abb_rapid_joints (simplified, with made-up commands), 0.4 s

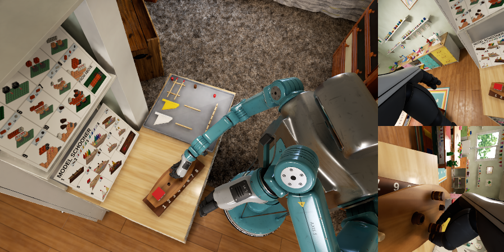R joints 13 24 -24 94 17 -39 -46, 535 -222 105, 59 -35 -73, 51 86 0, 8, tips 16 31 124, 16 63 125, 7 44 67. L joints 121 16 -61 84 77 -115 63, 448 71 670, 0 0 -100, -100 0 0, 96, tips 15 12 123, 21 -106 124, 4 -106 125. Torso joints 401. Base. Camera 568 146 1273, -15 -44 -88, -95 33 0
T_ROB_R: MoveAbsJ [13.4,23.8,-24.4,93.9,17.0,-39.1,-46.4], v10, fine, tool0;
T_ROB_R: g_MoveTo 7.7;
T_ROB_R: Set_thumb [16.2,31.1,124.4];
T_ROB_R: Set_index [15.7,63.2,125.3];
T_ROB_R: Set_middle [6.8,44.3,67.5];
T_ROB_L: MoveAbsJ [121.2,16.1,-60.8,84.2,77.4,-115.1,63.1], v10, fine, tool0;
T_ROB_L: g_MoveTo 96.0;
T_ROB_L: Set_thumb [15.2,12.0,123.1];
T_ROB_L: Set_index [21.2,-105.7,124.2];
T_ROB_L: Set_middle [4.1,-106.2,125.3];
Set_torso [401.3];
Set_base [0.0,0.0,0.0];

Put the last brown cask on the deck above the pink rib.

T_ROB_R: g_MoveTo 13.9;
T_ROB_R: Set_thumb [16.2,27.1,124.4];
T_ROB_R: Set_index [15.7,66.2,125.4];
T_ROB_R: Set_middle [6.8,43.9,70.6];
